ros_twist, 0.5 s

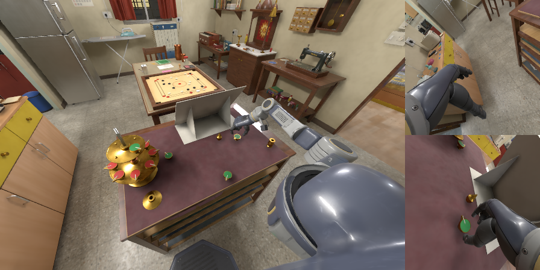R 538 -468 883, 12 -8 -99, 58 82 1, 33, tips 15 13 124, 15 80 125, 6 43 74, -10 40 66, -21 40 59. L 429 556 984, 0 0 -100, -100 -9 0, 96, tips 15 12 123, 21 -106 124, 4 -106 125, -13 -107 122, -28 -104 102. Base. Head -25 45. Camera 107 -34 1444, 64 -30 -71, -42 -91 0

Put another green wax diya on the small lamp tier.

right_twist: {linear: {x: 0.001, y: 0.000, z: 0.000}, angular: {x: 0.00, y: 0.00, z: 0.00}}
right_gripper: {position: 0.034}
right_thumb: {thumb_x: 0.000, thumb_y: 0.000, thumb_z: 0.000}
right_index: {index_x: 0.000, index_y: 0.000, index_z: 0.000}
right_middle: {middle_x: 0.000, middle_y: 0.000, middle_z: 0.000}
right_ring: {ring_x: 0.000, ring_y: 0.000, ring_z: 0.000}
right_little: {little_x: 0.000, little_y: 0.000, little_z: 0.000}
left_twist: {linear: {x: 0.000, y: 0.000, z: 0.000}, angular: {x: 0.00, y: 0.00, z: 0.00}}
left_gripper: {position: 0.096}
left_thumb: {thumb_x: 0.000, thumb_y: 0.000, thumb_z: 0.000}
left_index: {index_x: 0.000, index_y: 0.000, index_z: 0.000}
left_middle: {middle_x: 0.000, middle_y: 0.000, middle_z: 0.000}
left_ring: {ring_x: 0.000, ring_y: 0.000, ring_z: 0.000}
left_little: {little_x: 0.000, little_y: 0.000, little_z: 0.000}
cmd_vel: {linear: {x: 0.000, y: 0.000}, angular: {z: 0.000}}
head: {pan: 0.00, tilt: 0.00}
